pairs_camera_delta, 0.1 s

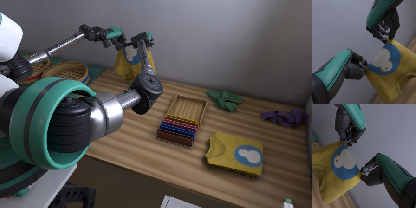R -58 -272 1215, 20 40 89, -16 -89 44, 0, tips 12 37 124, 22 51 126, 5 55 129, -13 47 122, -28 49 110. L -179 -304 1252, 21 40 89, -69 71 -15, 0, tips 16 -51 120, 25 -59 127, 5 -40 120, -13 -47 121, -27 -49 109. Base. Camera 1680, -3 -76 -65

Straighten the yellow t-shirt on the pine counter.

R: position x=+0 y=+0 z=+0 grip=-1 thumb thumb_x=+8 thumb_y=+35 thumb_z=-17 index index_x=-3 index_y=-21 index_z=-10 middle middle_x=+0 middle_y=-18 middle_z=-10 ring ring_x=+0 ring_y=+0 ring_z=+0 little little_x=+0 little_y=+0 little_z=+0 | L: position x=+0 y=+0 z=+0 thumb thumb_x=+4 thumb_y=-22 thumb_z=-14 index index_x=-6 index_y=+24 index_z=-11 middle middle_x=+0 middle_y=+0 middle_z=+0 ring ring_x=+0 ring_y=+0 ring_z=+0 little little_x=+0 little_y=+0 little_z=+0 | base forward=+0 left=+0 turn_left=+0.0
